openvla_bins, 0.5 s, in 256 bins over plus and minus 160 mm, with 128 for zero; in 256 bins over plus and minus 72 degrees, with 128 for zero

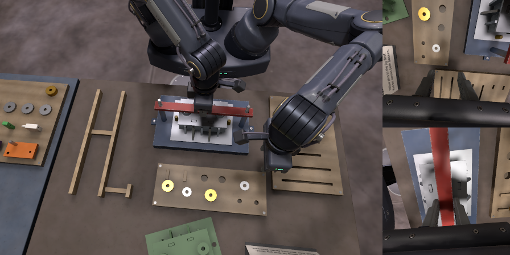R 37 -58 776, 2 40 91, -9 91 -40, 26. L 188 77 653, 1 40 91, 9 -91 40, 44. Base. Camera 801, -2 -40 -91

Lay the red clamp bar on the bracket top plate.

128 128 129 128 128 128 97 128 128 128 128 128 128 101 128 128 128
